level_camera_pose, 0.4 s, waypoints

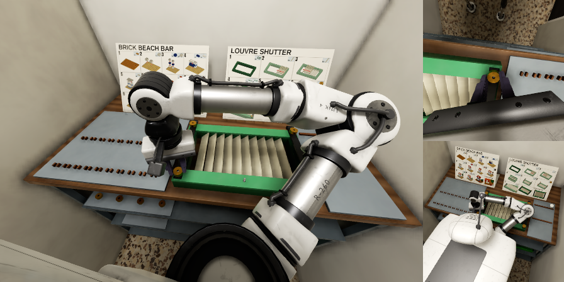R -97 346 226, 0 100 1, -97 0 -24, 25. Base. Camera 1241, 0 72 70, 100 0 0
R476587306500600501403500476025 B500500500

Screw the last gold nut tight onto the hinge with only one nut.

R476587306500600501402500482015
